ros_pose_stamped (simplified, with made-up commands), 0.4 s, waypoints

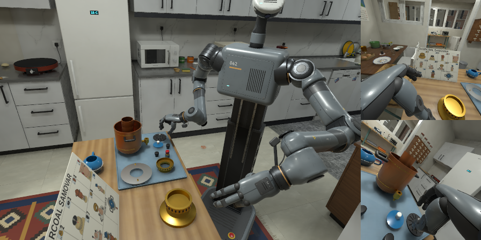R 224 -376 117, 5 -37 -93, 10 -92 38, 35, tips 17 20 124, 26 71 125, 6 72 125, -13 40 66. L 653 161 297, -22 -60 -77, -94 35 0, 96, tips 17 13 122, 29 -106 123, 6 -107 125, -13 -41 67. Base. Camera 1148 270 781, -76 -45 -47, -53 85 5
right_pose: {position: {x: 0.2244, y: -0.3758, z: 0.1171}, orientation: {x: 0.980, y: 0.056, z: 0.015, w: 0.191}}
right_gripper: {position: 0.0350}
right_thumb: {thumb_x: 0.0171, thumb_y: 0.0199, thumb_z: 0.1238}
right_index: {index_x: 0.0257, index_y: 0.0712, index_z: 0.1248}
right_middle: {middle_x: 0.0056, middle_y: 0.0715, middle_z: 0.1246}
right_ring: {ring_x: -0.0131, ring_y: 0.0398, ring_z: 0.0665}
left_pose: {position: {x: 0.6530, y: 0.1607, z: 0.2968}, orientation: {x: 0.538, y: -0.771, z: 0.194, w: 0.279}}
left_gripper: {position: 0.0960}
left_thumb: {thumb_x: 0.0168, thumb_y: 0.0129, thumb_z: 0.1219}
left_index: {index_x: 0.0291, index_y: -0.1060, index_z: 0.1235}
left_middle: {middle_x: 0.0056, middle_y: -0.1069, middle_z: 0.1246}
left_ring: {ring_x: -0.0131, ring_y: -0.0405, ring_z: 0.0670}
base: {forward: 0.0000, left: 0.0000, turn_left: 0.000}

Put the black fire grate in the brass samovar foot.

right_pose: {position: {x: 0.2114, y: -0.3976, z: 0.1060}, orientation: {x: 0.964, y: -0.175, z: 0.077, w: 0.184}}
right_gripper: {position: 0.0325}
right_thumb: {thumb_x: 0.0163, thumb_y: 0.0221, thumb_z: 0.1236}
right_index: {index_x: 0.0257, index_y: 0.0702, index_z: 0.1248}
right_middle: {middle_x: 0.0056, middle_y: 0.0717, middle_z: 0.1245}
right_ring: {ring_x: -0.0131, ring_y: 0.0408, ring_z: 0.0665}
left_pose: {position: {x: 0.6530, y: 0.1607, z: 0.2969}, orientation: {x: 0.538, y: -0.771, z: 0.194, w: 0.279}}
left_thumb: {thumb_x: 0.0168, thumb_y: 0.0126, thumb_z: 0.1220}
left_index: {index_x: 0.0291, index_y: -0.1059, index_z: 0.1235}
left_ring: {ring_x: -0.0132, ring_y: -0.0402, ring_z: 0.0676}
base: {forward: 0.0001, left: 0.0000, turn_left: 0.000}
